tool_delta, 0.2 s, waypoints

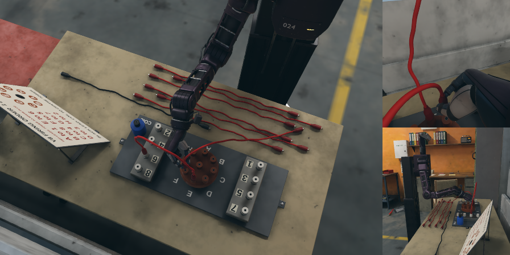R -29 1032 341, 42 67 -62, -82 -1 -57, 4, tips 13 27 104, 14 50 105, 6 38 53, -8 36 47, -18 35 42. Base. Camera 1178, 0 91 41, 100 1 0

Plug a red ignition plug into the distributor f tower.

R500500500500500500496t504525489i504475487m500500500r500499500l500500500 B500500500
